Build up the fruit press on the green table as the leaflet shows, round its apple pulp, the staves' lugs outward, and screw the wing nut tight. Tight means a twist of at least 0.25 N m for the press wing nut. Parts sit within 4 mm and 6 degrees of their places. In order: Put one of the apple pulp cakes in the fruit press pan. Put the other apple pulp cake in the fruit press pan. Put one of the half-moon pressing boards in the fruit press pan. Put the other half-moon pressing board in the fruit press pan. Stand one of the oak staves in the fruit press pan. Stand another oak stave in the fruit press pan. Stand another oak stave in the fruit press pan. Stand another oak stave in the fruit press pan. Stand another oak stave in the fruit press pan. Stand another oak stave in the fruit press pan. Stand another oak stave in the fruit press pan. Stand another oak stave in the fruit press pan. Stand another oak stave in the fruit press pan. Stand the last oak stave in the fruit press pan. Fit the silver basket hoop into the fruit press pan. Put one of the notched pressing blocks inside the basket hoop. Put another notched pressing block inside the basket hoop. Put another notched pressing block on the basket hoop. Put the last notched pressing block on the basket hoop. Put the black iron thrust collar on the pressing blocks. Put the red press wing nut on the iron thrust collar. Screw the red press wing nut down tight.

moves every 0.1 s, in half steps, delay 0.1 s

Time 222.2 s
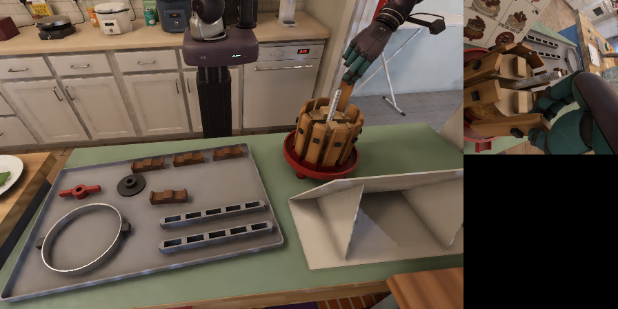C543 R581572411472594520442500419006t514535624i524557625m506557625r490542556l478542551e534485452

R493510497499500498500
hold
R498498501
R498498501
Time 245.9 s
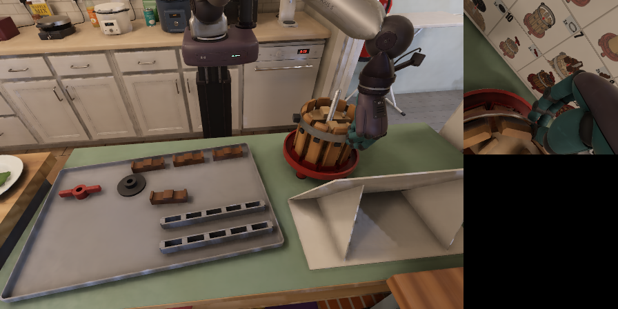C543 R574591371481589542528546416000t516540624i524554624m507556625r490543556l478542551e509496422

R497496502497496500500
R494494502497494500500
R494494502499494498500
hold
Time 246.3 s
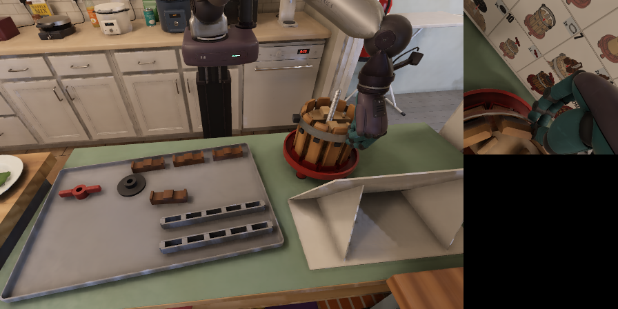C543 R574591371480589540530544416000t516540624i524554624m507556625r490543556l478542551e509495423

hold
hold
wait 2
R495498504
hold
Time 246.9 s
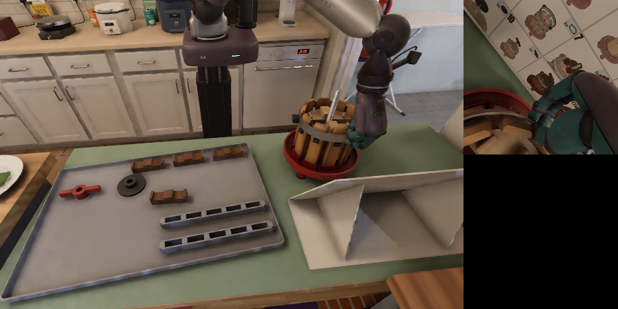C543 R574591371480590540532544416000t516540624i524554624m507556625r490543556l478542551e508495423

hold
R494496502
hold
hold
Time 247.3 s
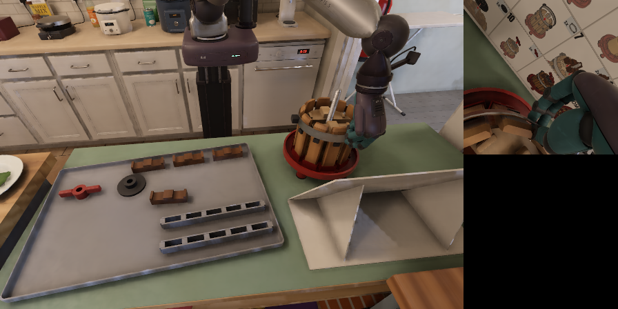C543 R573591371480590540532544416000t516540624i524554624m507556625r490543556l478542551e508495423

hold
R497498502498500501500t501517493i498494498m498489495
Rt500507497i499498499m499496498
Rt500499500i500501500m501501500
Rt500497500i501503500m501504500
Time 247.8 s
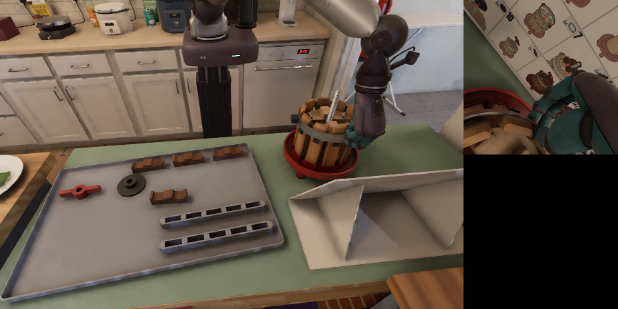C543 R573591371480590539531544416000t516540624i523555625m506555625r490543556l478542551e508494423

Rt500496500i501505500m501506500
Rt500496500
Ri500501500
hold
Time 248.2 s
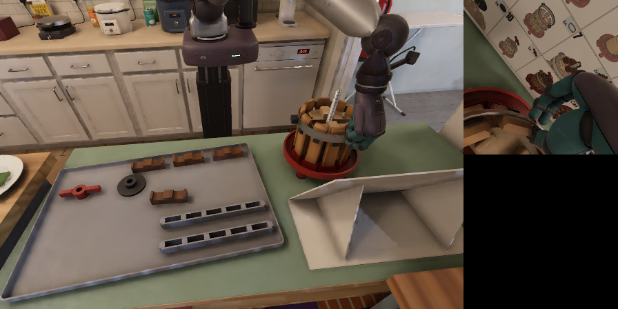C543 R573591371480590539531544416008t516536624i524559624m507560625r490543556l478542551e508494423

R500494503t500498500
R498466504
R498428504
R488396511499500498500
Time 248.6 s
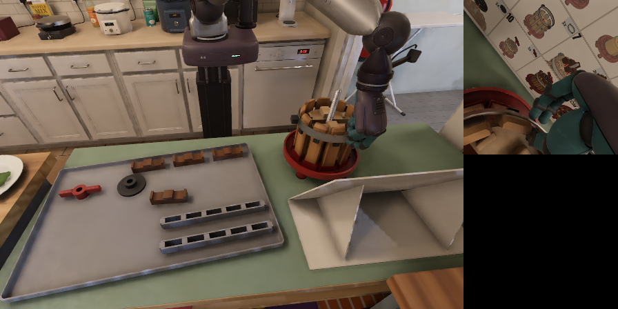C543 R573589371480590539531544416011t517534624i524559624m508561625r490543556l478542551e508494423

R478380521494500499500
R453384544491502501500t499499500i500501500m499500500r500499504l500499501e448410555
R432398566487502502500l501498505
R408436581482502503500i500502501r500497504l500499504
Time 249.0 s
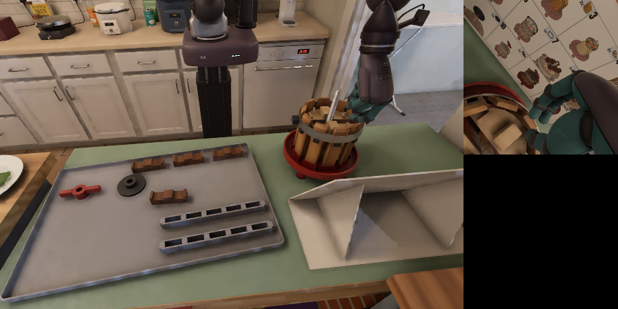C543 R567569377480591535531540414012t516533624i524559624m507561625r490542559l478540553e500478433

R391478588480504502500r500499505l500499503
R374518588475504503500t499500500r500499505l500500502
R359544584474506504500r500500504
R352566575474506504500l501500502
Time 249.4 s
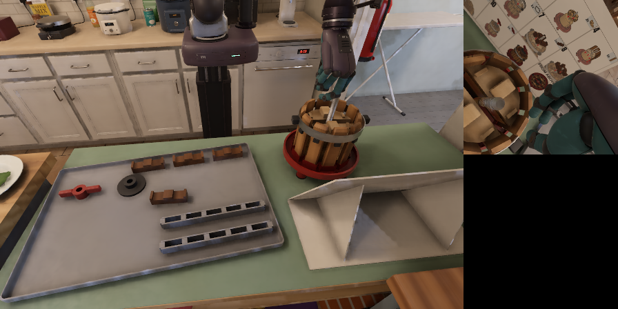C543 R552567389479595525529530409013t515533624i524561625m507561625r490540564l478540556e493466445

R349580564474506504500r500500501
R360594549476506505500l500500502e509484540
R375606536479504505500l500500502e537502513
R393606526484504504500e560518491
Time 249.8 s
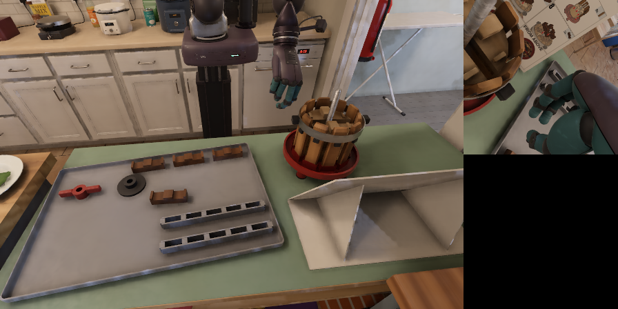C543 R528581398477597511524516404013t515532624i524561625m507561625r490540566l478539558e490458458

R410598518488504504500e563528474
R419588514490504503500e536534447
R417590508488504504500e500548411
R405606502485504503500e465572370
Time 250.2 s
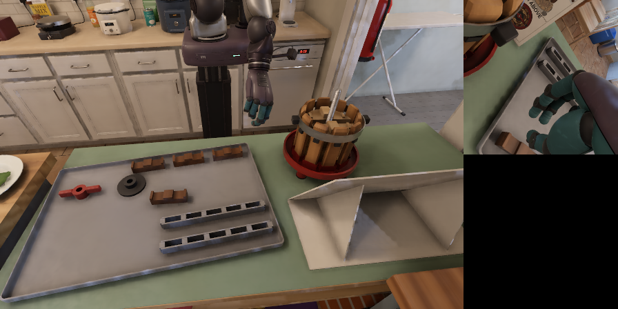C543 R513597400474596504522510403013t515532624i524561625m507561625r490540566l478539559e498462455

R406614496484504502500e451594353
R423608496484502499500e453602363
R447586499e468588397
R471552501493500497500e481558440
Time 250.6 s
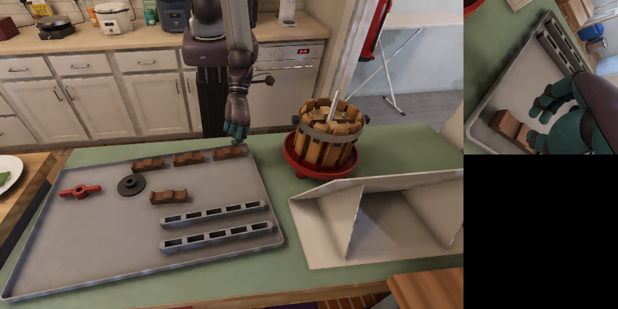C543 R498615399472596498519503402013t515532624i524561625m507561625r490540566l478539559e492475434

hold
hold
hold
hold
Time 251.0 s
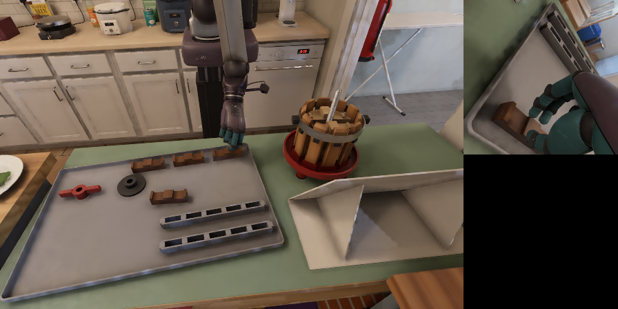C543 R496620399473596496519501402013t515532624i524561625m507561625r490540566l478539559e490482426

hold
hold
Rt500490500i499510500m500510500
Rt500488500i499512500m500512500
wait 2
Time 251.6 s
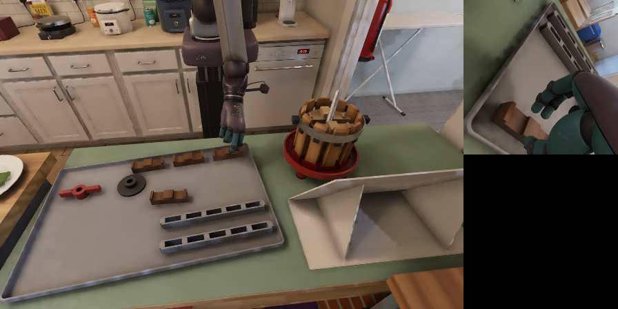C543 R496620399473596496519501402032t515523624i523571625m507571625r490540566l478539559e490482426

hold
hold
R498504501
R500518500498500501500
R500530500
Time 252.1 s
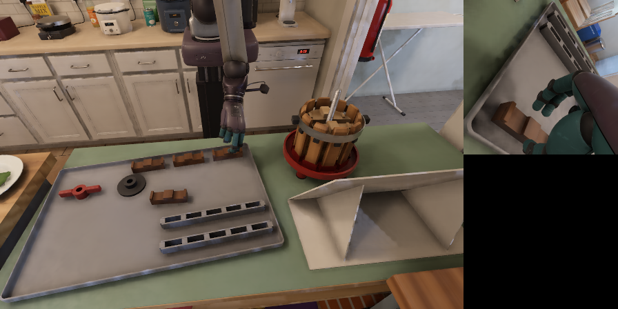C543 R496620399473596496519501402037t515521624i523573625m507573625r490540566l478539559e490482426

R500540500497500500500
R500538500
R498526501
hold
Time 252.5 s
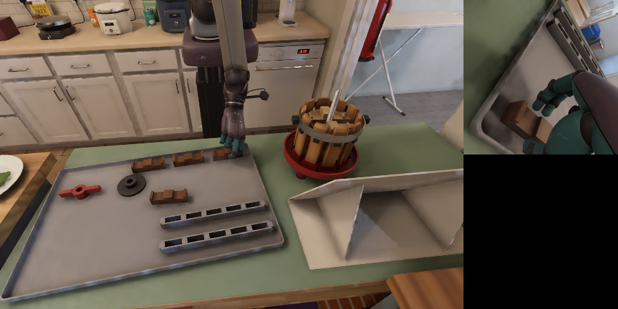C543 R496626399473596495519500402037t515521624i523573625m507573625r490540566l478539559e490488421

hold
hold
R500500503
Rt500503500i500496500m500497500
Rt500505500i500495500m500496500
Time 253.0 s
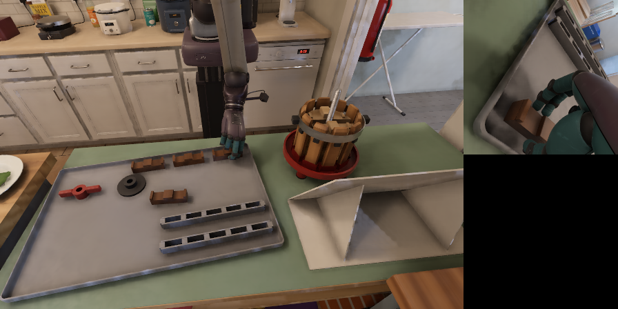C543 R496627399473596494519500402037t515521624i523573625m507573625r490540566l478539559e490490420

Ri500495500m500496500
Rt500504500i500495500m500496500
Rt500503500i500495500m500496500
Rt500503500i500497500m500496500
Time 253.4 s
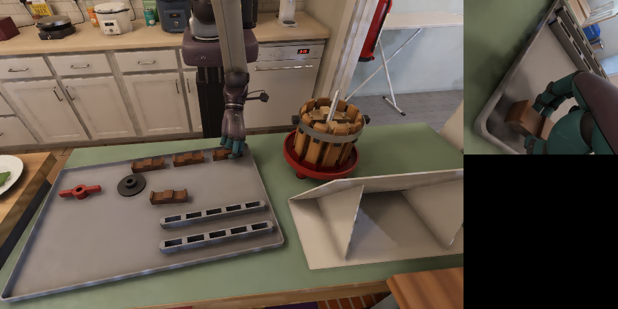C543 R496627399473596494519500402026t515526624i523567626m507568625r490540566l478539559e491490420

Rt500499500i500500499m500496500
Rt501506499i500496499m500498500
Rt501515496i499491498m499495498r500500497l501500498
Rt502524493i499488497m499492496
Rm499491496r500500497l501500497
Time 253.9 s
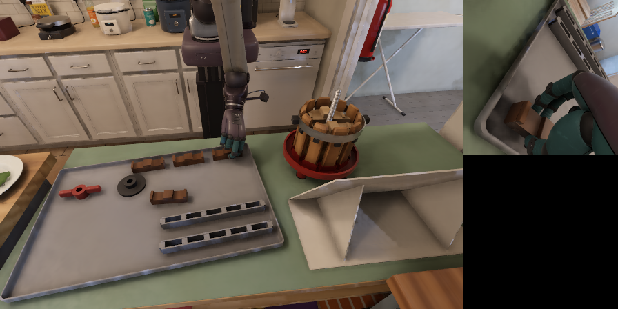C543 R496627399473596494519500402023t515527624i524564625m506565625r490540564l479539558e491490420

R498486501t503523493i498488496m500490496r500500497
R498468501l501500498
R498450501r500500497l500500498
R497442502l500500498e498442546
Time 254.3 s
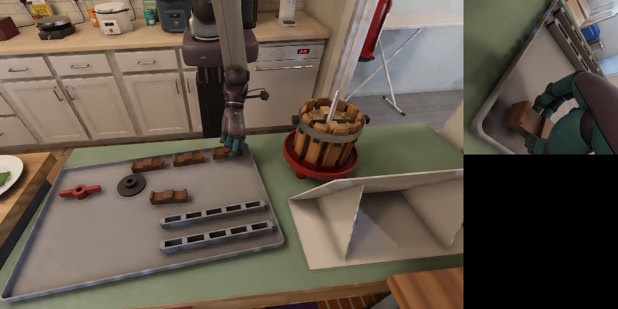C543 R496625399473596494519500402022t515527624i523564625m507565625r490540561l479540555e490489421

R497454502r500501497l500500498
hold
Rr500501498l500501498
R498496501
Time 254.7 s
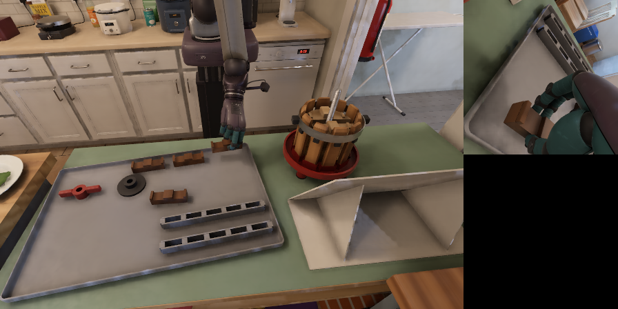C543 R496618399473596494519500402022t515527624i523564625m507565625r490541558l479540553e490481427

hold
Rr500501499l500501499
hold
hold
R500498500r499501499
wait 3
R520468500500488500500
